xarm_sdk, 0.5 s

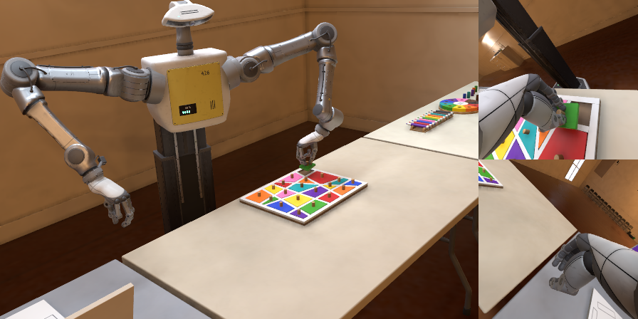R 455 -427 191, 0 0 -100, 82 57 0, 23, tips 15 31 134, 26 70 135, 7 70 135, -11 43 71. L 156 477 76, 0 0 -100, 50 87 0, 5, tips 16 -38 135, 26 -59 136, 6 -59 136, -11 -44 66. Base. Camera 1877 -702 892, -84 41 -35, 46 88 -7
right.set_servo_cartesian([455.4, -427.1, 191.0, -179.9, 0.0, 124.5])
right.set_gripper_position(190)
right.move_thumb(15.3, 30.8, 134.2)
right.move_index(25.6, 70.1, 135.2)
right.move_middle(7.1, 70.2, 135.3)
right.move_ring(-10.9, 43.4, 71.2)
left.set_servo_cartesian([155.7, 477.0, 76.1, -179.9, 0.3, 150.0])
left.set_gripper_position(45)
left.move_thumb(16.4, -37.7, 134.6)
left.move_index(25.6, -59.3, 135.7)
left.move_middle(6.2, -59.5, 135.7)
left.move_ring(-11.1, -44.4, 66.3)
base.move(0.0, 0.0, 0.0)

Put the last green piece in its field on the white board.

right.set_servo_cartesian([455.7, -427.1, 191.0, -180.0, -0.1, 124.5])
right.set_gripper_position(187)
right.move_thumb(15.3, 31.4, 134.1)
right.move_index(25.6, 70.0, 135.2)
right.move_middle(7.1, 70.3, 135.3)
right.move_ring(-10.9, 43.4, 70.5)
left.set_servo_cartesian([133.0, 483.6, 57.7, -179.8, 0.1, 146.4])
left.set_gripper_position(0)
left.move_thumb(15.4, -40.7, 133.6)
left.move_index(25.1, -57.4, 135.0)
left.move_middle(6.2, -57.8, 135.0)
left.move_ring(-11.1, -44.5, 66.2)
base.move(0.0, -0.1, 0.0)
